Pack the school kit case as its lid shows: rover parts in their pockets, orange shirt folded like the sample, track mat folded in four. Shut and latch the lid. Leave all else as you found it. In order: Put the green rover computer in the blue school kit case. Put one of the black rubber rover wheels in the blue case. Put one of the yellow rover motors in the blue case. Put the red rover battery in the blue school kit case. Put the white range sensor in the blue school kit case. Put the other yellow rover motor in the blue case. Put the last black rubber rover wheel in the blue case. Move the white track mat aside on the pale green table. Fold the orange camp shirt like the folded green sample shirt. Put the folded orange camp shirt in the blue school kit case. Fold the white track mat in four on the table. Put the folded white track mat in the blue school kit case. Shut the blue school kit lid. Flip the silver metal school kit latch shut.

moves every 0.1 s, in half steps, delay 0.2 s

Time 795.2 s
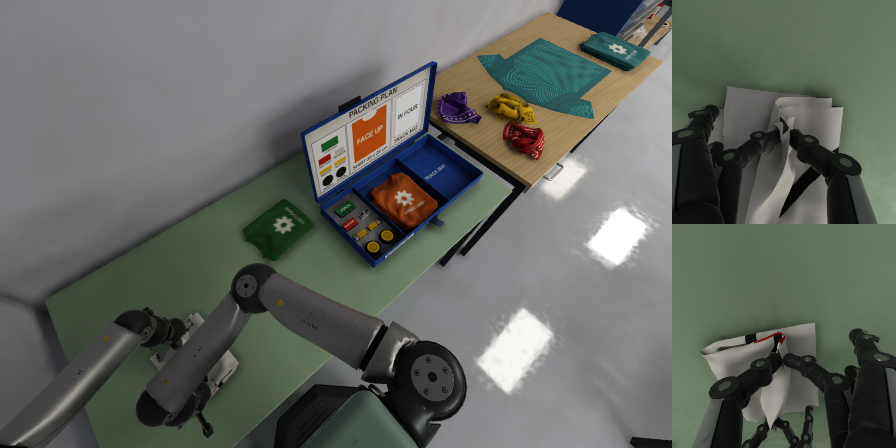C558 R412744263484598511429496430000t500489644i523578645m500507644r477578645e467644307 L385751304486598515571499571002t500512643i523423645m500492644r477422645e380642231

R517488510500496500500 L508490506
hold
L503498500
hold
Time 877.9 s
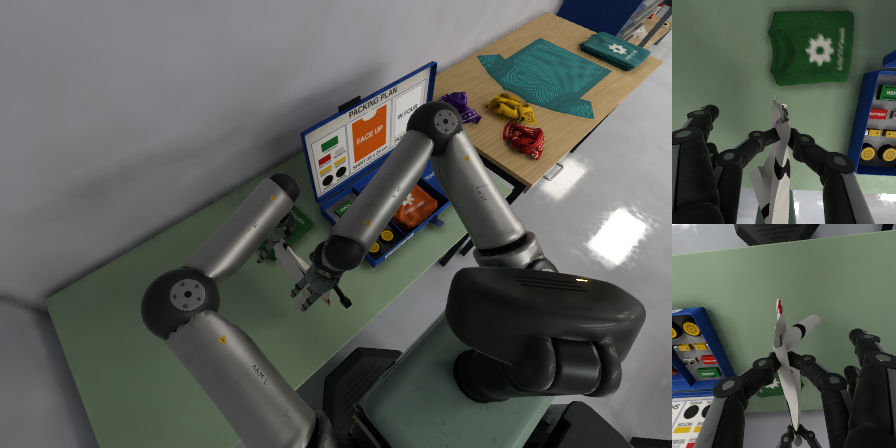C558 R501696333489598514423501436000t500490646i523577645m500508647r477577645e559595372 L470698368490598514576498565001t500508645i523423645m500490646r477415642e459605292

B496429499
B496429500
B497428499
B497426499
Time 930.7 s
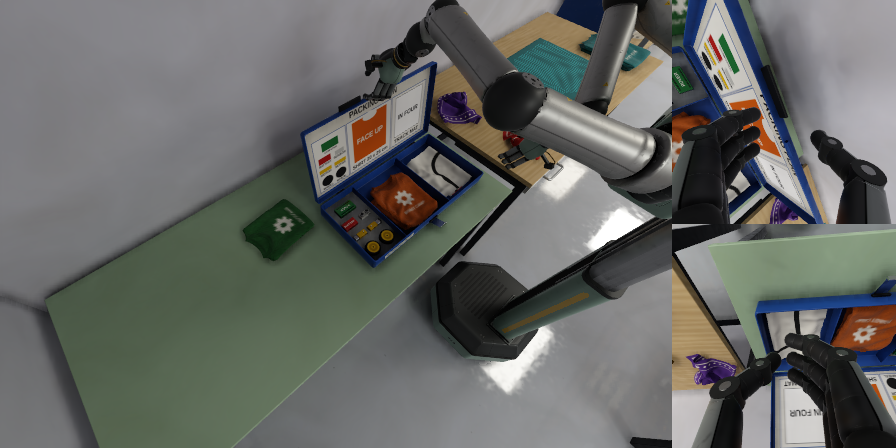C558 R664701452472591532425500434005t500488645i523510646m500510646r477510647e689580477 L531645474461582541477448582054t500539645i523467647m500467647r477467647e585585374

L487498500504482488500t500496499i500503499m500503499r500503499
L487500500505482486500t500498500i500501500m500501500r500501500
L487500498504482485500t500496500i500501500m500501500r500501500
L487500498502482487500t500499500i500499500m500499500r500499500
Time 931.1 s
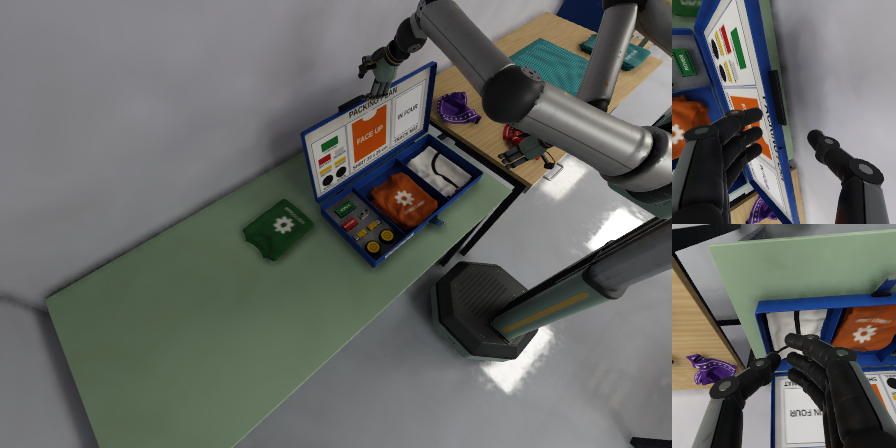C558 R664701453472591532425500434005t500488645i523510646m500510646r477510647e689580477 L527646474464585538461449576048t500535645i523469646m500469646r477469646e587585380

L487500500502482487500i500499500m500499500
L487500500502482487500
L493500500
L501498498501496498500
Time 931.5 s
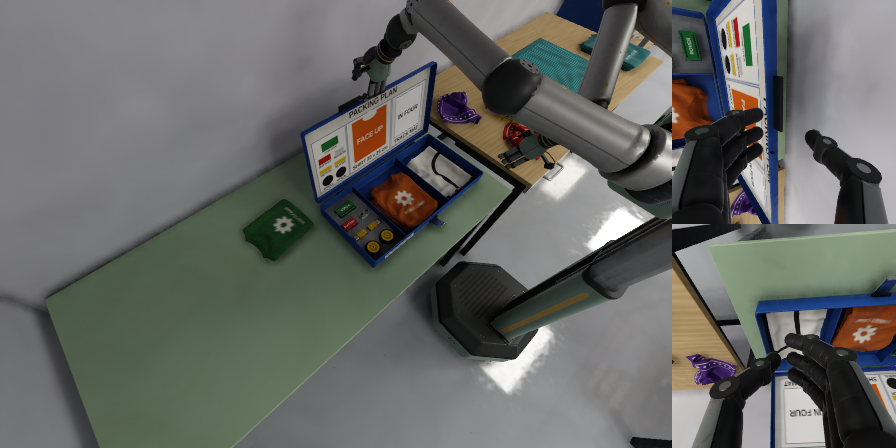C558 R664701452472591532425500434005t500488645i523510646m500510646r477510647e689580477 L523646474468588535445453569047t500533645i523468646m500469646r477468646e590586389

hold
hold
L503508500t500502500i500498500m500498500r500498500
L499516504t500505500i500495500m500494500r500495500
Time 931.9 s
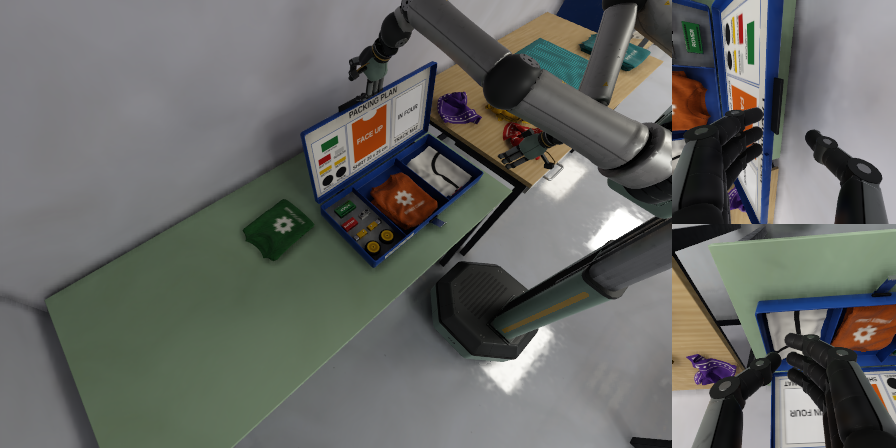C558 R664701452472591532425500434005t500488645i523510646m500510646r477510647e689580477 L522646474469589535441453566047t500533645i523468646m500469646r477468646e590586390

L498520506m500495500
L496518505500500500500
L496520505
L498520503498500499500
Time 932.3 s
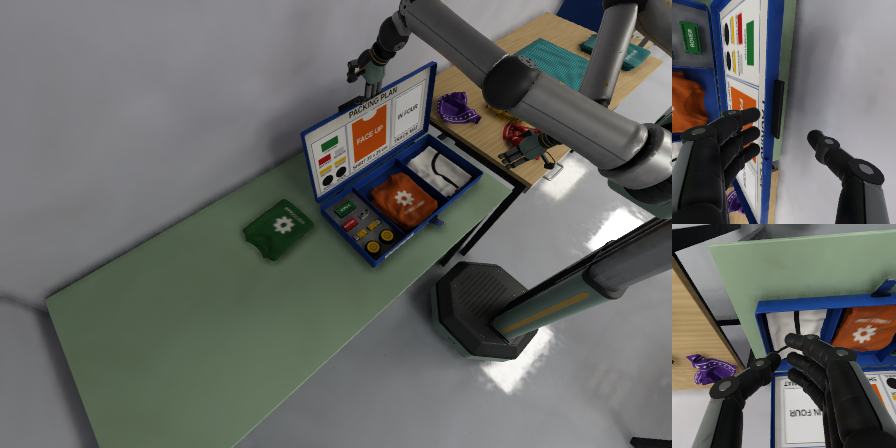C558 R664701453472591532425500434005t500488645i523510646m500510646r477510647e689580477 L521650475469589535441454566055t500537645i523464646m500464646r477464646e591589393

L498520503
L499518504
L502518501
L507518498
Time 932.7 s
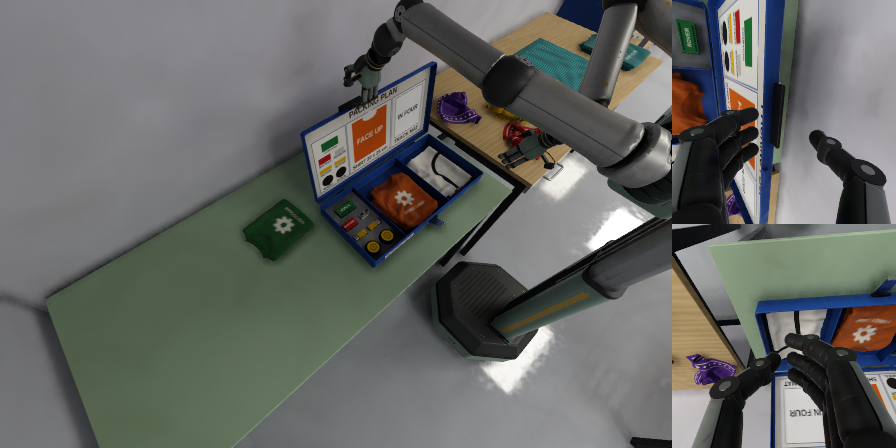C558 R664701452472591532425500434005t500488645i523510646m500510646r477510647e689580477 L519655477470589534441455567057t500538645i523464646m500464646r477464646e594592400

L508518496
L506518495
L508518496
L508518496
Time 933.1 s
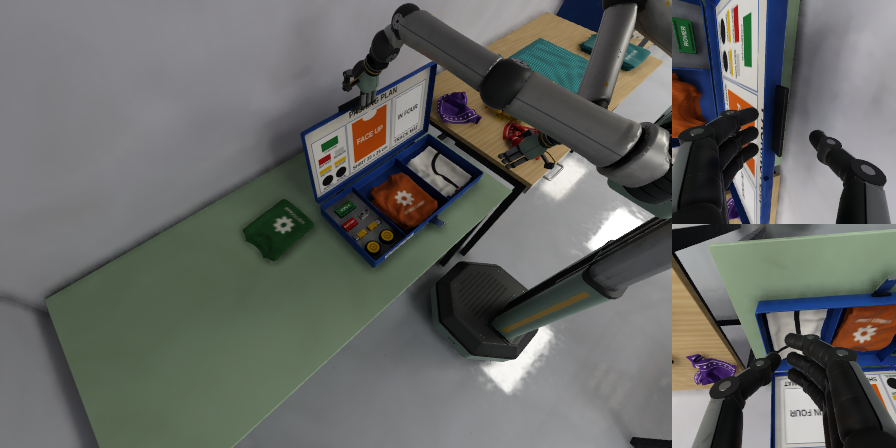C558 R664701452472591532425500434005t500488645i523510646m500510646r477510647e689580477 L518659477470589534441455567057t500538645i523464646m500464646r477464646e594594399

L508518496
L508520496
L507518498
L505518496
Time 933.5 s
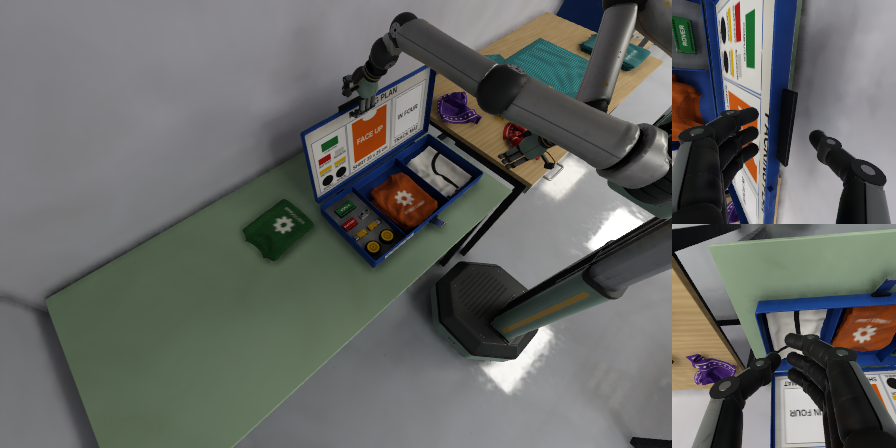C558 R664701452472591532425500434005t500488645i523510646m500510646r477510647e689580477 L519664477470589534441455567057t500538645i523464646m500464646r477464646e592596398

L507518498
L508518496
L506510495
hold
